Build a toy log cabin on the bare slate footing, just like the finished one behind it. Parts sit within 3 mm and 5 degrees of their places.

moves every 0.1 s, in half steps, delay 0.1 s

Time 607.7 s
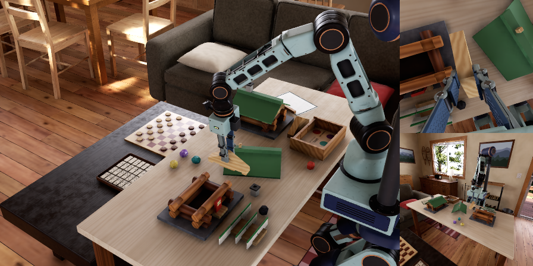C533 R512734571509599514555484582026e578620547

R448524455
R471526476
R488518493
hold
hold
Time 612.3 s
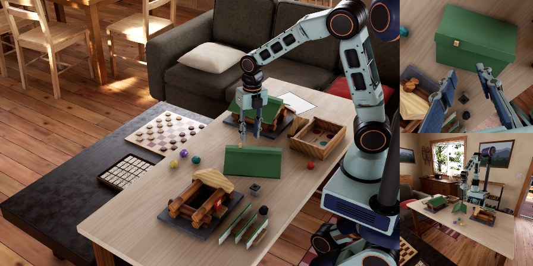C533 R542733607499600500595501531041e598612561

R574504581501536498500
R574504581500536500500
R574502581500536500500
R574502583502538500500
R574502583501538498500
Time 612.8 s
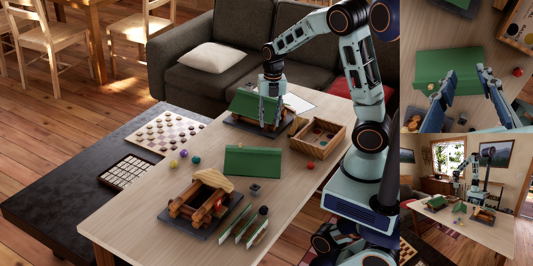C533 R562733630499600500600501497041e598613568

R574504581500536498500e482514535
R574504583500536500500e481518540
R574502581502536500500
R576502584502538500500
R571508579502536500500
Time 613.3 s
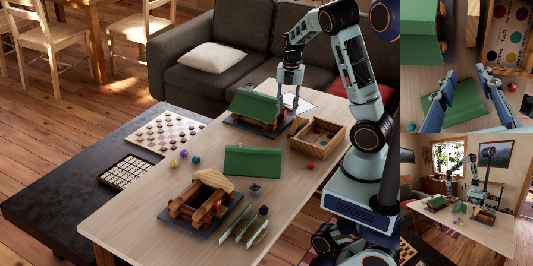C533 R584734654499600500591500459041e594618580

R563524571501532498500
R557542562501528498500
R537548540502518500500
R519542520502510500500
R506522507
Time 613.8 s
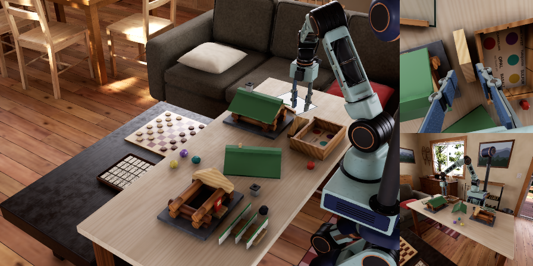C533 R596743668500600500581500441041e592626594

R500508502
hold
hold
hold
R498518499500498500500
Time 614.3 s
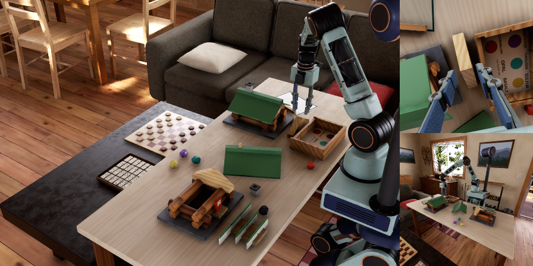C533 R597745668500600500580500440041e591627595

R495536497500496500500
R495544497
R498540499
R498536500
R500530500
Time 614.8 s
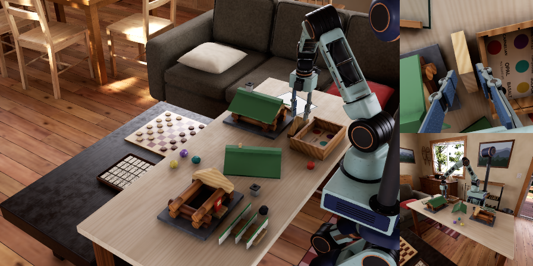C533 R596754668500600500581500442041e590631599

R502518500
hold
hold
R500500500500500500477
hold
